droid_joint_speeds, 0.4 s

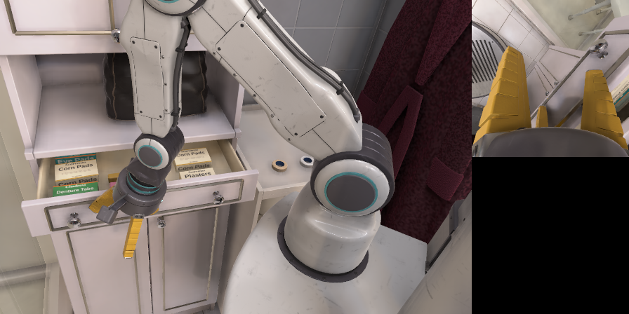R joints -10 45 136 -20 87, 430 66 811, 33 6 -94, 92 22 34, 100. Torso joints 491. Camera 64 442 1395, 29 -74 -61, -89 -44 11

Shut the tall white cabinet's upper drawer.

[0.32, 0.10, -0.35, 0.15, -0.32, 0.00, 0.000]
